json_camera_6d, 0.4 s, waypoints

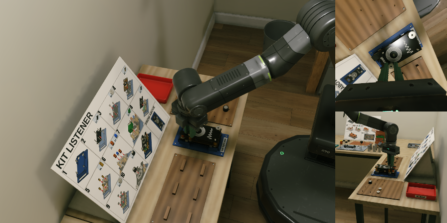R 73 66 1135, 7 62 78, 69 53 -49, 14. Camera 995, -8 -62 -78
{"arm": {"position": [0.073, 0.066, 1.135], "rotation": [0.718, -0.576, 0.391, 0.692, 0.531, -0.489], "gripper": 0.014}}

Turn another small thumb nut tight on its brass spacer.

{"arm": {"position": [0.073, 0.065, 1.135], "rotation": [0.977, 0.109, -0.185, -0.200, 0.776, -0.599], "gripper": 0.000}}
